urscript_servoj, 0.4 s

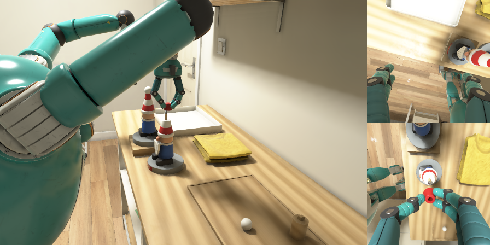R joints 140 40 -95 92 -56 80 -97, 438 22 242, 0 0 -100, 99 -14 0, 13, tips 0 -15 145, 12 16 146, -12 14 146. L joints 112 97 -72 105 -70 101 -54, 432 376 262, 0 0 -100, 0 -100 0, 126, tips 0 75 145, 12 -74 147, -12 -74 147. Torso joints 436. Base. Camera 43 -727 499, 49 80 -35, 86 -51 3
servoj([2.4363, 0.7012, -1.6638, 1.6011, -0.9825, 1.4025, -1.6993]) # right
rq_move(229) # right
set_thumb([0.000, -0.015, 0.145]) # right
set_index([0.012, 0.016, 0.146]) # right
set_middle([-0.012, 0.014, 0.146]) # right
servoj([1.9508, 1.6915, -1.2578, 1.8240, -1.2164, 1.7696, -0.9498]) # left
rq_move(0) # left
set_thumb([0.000, 0.075, 0.145]) # left
set_index([0.012, -0.074, 0.147]) # left
set_middle([-0.012, -0.074, 0.147]) # left
set_torso([0.436])
set_base([0.000, 0.000, 0.0000])

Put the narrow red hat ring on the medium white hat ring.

servoj([2.4305, 0.6517, -1.6590, 1.5663, -0.9959, 1.3887, -1.6831]) # right
rq_move(254) # right
set_thumb([0.000, -0.009, 0.143]) # right
set_index([0.012, 0.011, 0.145]) # right
set_middle([-0.012, 0.009, 0.144]) # right
servoj([1.9513, 1.6913, -1.2577, 1.8247, -1.2163, 1.7699, -0.9486]) # left
